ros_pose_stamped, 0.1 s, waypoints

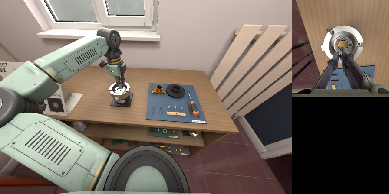R 665 155 144, 0 0 -100, 98 -19 0, 8. Base. Camera 235 1 521, 67 1 -74, 1 -100 0
pose: {position: {x: 0.6651, y: 0.1547, z: 0.1438}, orientation: {x: -0.772, y: -0.636, z: 0.000, w: 0.003}}
gripper: {position: 0.0076}
base: {forward: 0.0000, left: 0.0000, turn_left: 0.000}

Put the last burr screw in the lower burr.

pose: {position: {x: 0.6642, y: 0.1530, z: 0.1404}, orientation: {x: -0.773, y: -0.635, z: -0.001, w: 0.003}}
gripper: {position: 0.0000}
base: {forward: 0.0002, left: 0.0001, turn_left: 0.000}
